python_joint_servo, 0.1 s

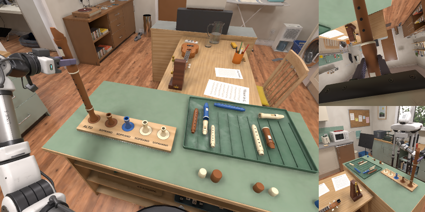R joints -75 66 35 82 -90 -76 33, 790 376 361, 87 -36 -34, 38 92 0, 33. Torso joints 669. Base. Camera 251 3 646, 73 3 -69, 5 -100 0
arm.servo_j([-1.302, 1.150, 0.614, 1.430, -1.573, -1.321, 0.575])
arm.gripper.move(0.033)
torso.move(0.669)
base.move(0.000, 0.000, 0.000)

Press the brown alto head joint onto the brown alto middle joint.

arm.servo_j([-1.299, 1.151, 0.613, 1.424, -1.571, -1.324, 0.577])
arm.gripper.move(0.001)
